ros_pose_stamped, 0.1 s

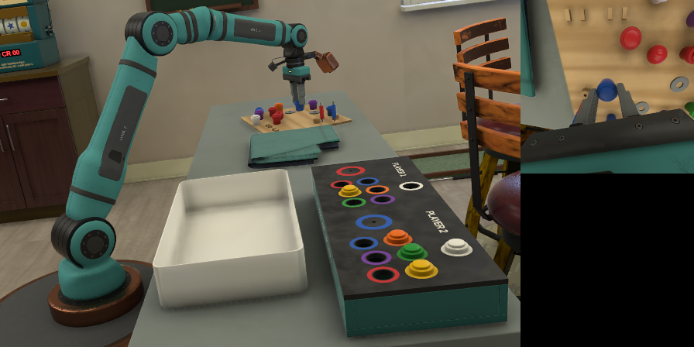R 793 461 829, 0 0 -100, -35 94 0, 33. Base. Camera 393 -1473 1238, 11 94 -32, 98 -16 -12
pose: {position: {x: 0.7933, y: 0.4615, z: 0.8292}, orientation: {x: 0.176, y: -0.984, z: 0.001, w: 0.002}}
gripper: {position: 0.0330}
base: {forward: 0.0000, left: 0.0000, turn_left: 0.000}

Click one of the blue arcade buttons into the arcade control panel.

pose: {position: {x: 0.7847, y: 0.4039, z: 0.8700}, orientation: {x: 0.176, y: -0.984, z: 0.000, w: 0.002}}
gripper: {position: 0.0000}
